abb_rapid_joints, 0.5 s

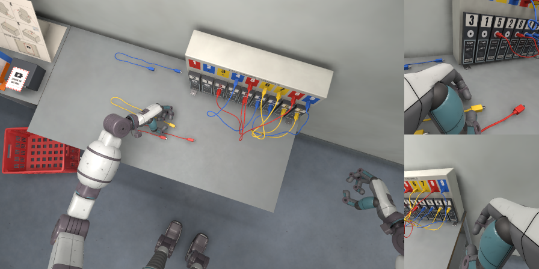R joints 39 71 -35 97 99 -49 19, 651 -403 262, -9 59 -80, 100 5 -7, 13, tips 24 35 133, 26 82 135, 9 55 93. L joints 10 28 3 93 62 -60 4, 620 310 17, 0 -60 -80, -100 1 0, 14, tips 24 -34 133, 26 -82 136, 9 -54 93. Torso joints 567. Base. Camera 463 57 1286, 14 7 -99, 43 -90 -1
T_ROB_R: MoveAbsJ [39.2,70.7,-35.3,96.8,98.7,-49.1,18.9], vmax, fine, tool0;
T_ROB_R: g_MoveTo 12.9;
T_ROB_R: Set_thumb [24.4,34.8,133.1];
T_ROB_R: Set_index [25.7,81.8,135.1];
T_ROB_R: Set_middle [8.8,54.5,93.0];
T_ROB_L: MoveAbsJ [10.2,27.9,2.6,93.2,62.4,-59.5,4.0], vmax, fine, tool0;
T_ROB_L: g_MoveTo 13.7;
T_ROB_L: Set_thumb [24.2,-34.3,133.4];
T_ROB_L: Set_index [26.0,-82.3,135.6];
T_ROB_L: Set_middle [8.7,-54.4,92.9];
Set_torso [567.2];
Set_base [0.0,0.0,0.0];

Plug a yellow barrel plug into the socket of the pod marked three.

T_ROB_R: MoveAbsJ [39.3,70.7,-35.3,96.7,98.7,-49.2,18.9], vmax, fine, tool0;
T_ROB_R: g_MoveTo 13.1;
T_ROB_R: Set_thumb [24.5,34.9,133.1];
T_ROB_R: Set_index [25.3,82.5,134.9];
T_ROB_R: Set_middle [8.0,54.2,92.8];
T_ROB_L: MoveAbsJ [10.5,26.8,1.5,91.3,62.2,-58.1,2.2], vmax, fine, tool0;
T_ROB_L: Set_thumb [24.0,-33.7,133.4];
T_ROB_L: Set_index [25.5,-82.4,135.3];
T_ROB_L: Set_middle [8.7,-54.0,92.1];
Set_base [0.1,0.0,0.0];
